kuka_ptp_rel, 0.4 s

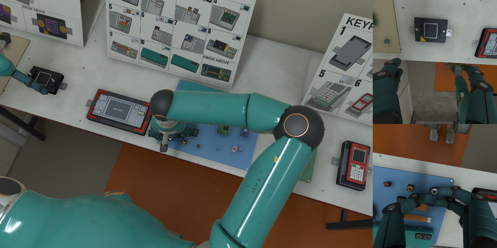R joints 129 49 -97 119 101 -69 -9, 392 -37 864, -1 0 -100, -20 98 0, 5, tips 0 -13 131, 12 13 132, -12 5 130. L joints 56 118 -20 118 -62 87 -58, 380 393 990, 1 -1 -100, 0 -100 1, 126, tips 0 75 145, 12 -74 147, -12 -74 147. Torso joints 393. Base. Camera 134 -175 1794, 31 10 -94, 29 -96 -1

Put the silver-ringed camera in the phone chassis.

R: PTP_REL {A1 0.96, A2 0.68, A3 1.13, A4 0.01, A5 1.62, A6 -1.22, A7 -0.56}
R: GRIP(0.0)
R: SET_index({index_x 0.0, index_y -2.5, index_z -0.4})
R: SET_middle({middle_x 0.0, middle_y -2.1, middle_z -0.8})
